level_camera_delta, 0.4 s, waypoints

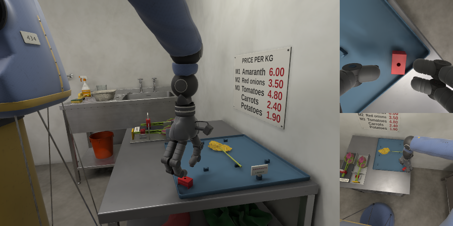R 33 310 526, -2 100 -3, -63 -3 -77, 46, tips 0 -35 159, 15 33 160, -15 33 160. Base. Camera 368, -1 23 97, 100 6 0

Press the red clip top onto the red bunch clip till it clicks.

R500503499499501500500t500500501i500500500m500500500 B500500500
